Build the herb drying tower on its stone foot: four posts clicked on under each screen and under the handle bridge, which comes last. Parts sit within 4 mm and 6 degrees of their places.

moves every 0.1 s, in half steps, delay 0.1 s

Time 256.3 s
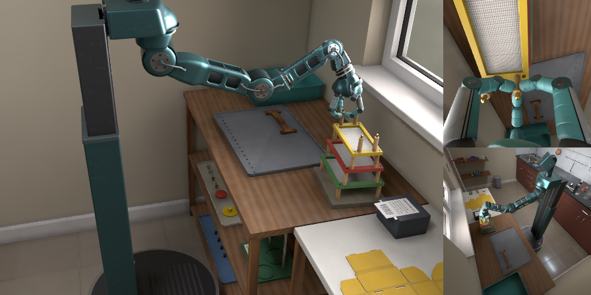C531 R604702639498600501412498547009t500488635i512507635m489506635e530670635

hold
hold
R500502500t500513490i481489484m519489483
R500504500t500505497i493496495m507496495
Rt500499500i500500501m500500501
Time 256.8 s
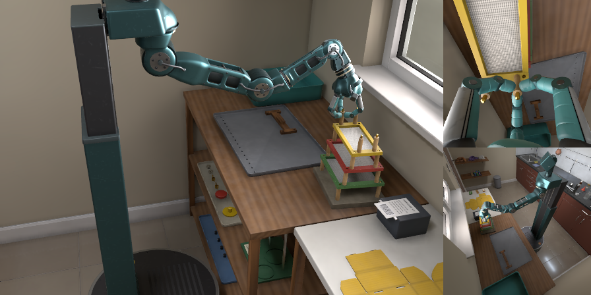C531 R604702639498600501412498547009t500488635i512507635m489506636e530670635

R500496500t500498500i501501500m499501500
R500474500t500498500i502501500m498501500
R499454506t500498499i502501499m498501499
R493448516500498500500t500494500i505503500m495503500
R487460529500496500500t500489501i510506500m490506500
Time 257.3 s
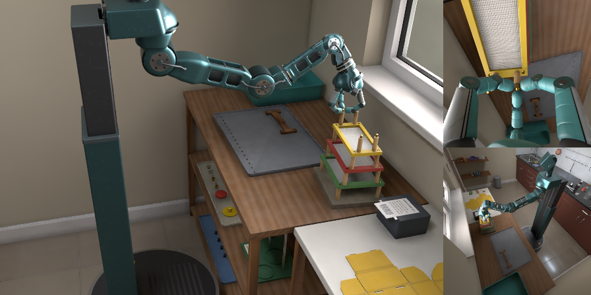C531 R604696640498600501412498547014t500485635i514508636m487507636e531668636

R478478549500492500500i508505500
R471492567500488500500t500494501i505503501
R462512584500484500500
R460526595500482500500
R456534600498478501500
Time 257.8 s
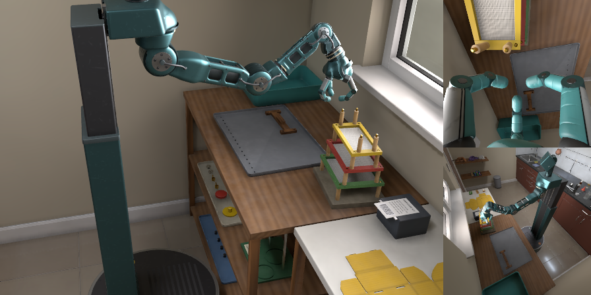C531 R597693656498600501407498538035t500474636i522513637m478513636e529669643

R456534600500476500500
R457532599500474500500
R457534599500472500500
R457534599500472500500
R456534600502472499500
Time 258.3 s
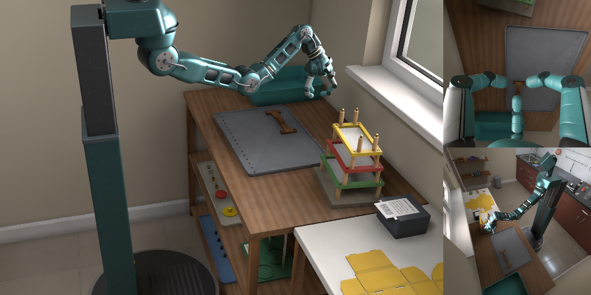C531 R586702683498600499401499515036t500474636i522513637m478513636e520676656

R457532599502472499500
R456534597500472500500
R457532599500474500500
R457532599502476499500
R457532599502476499500
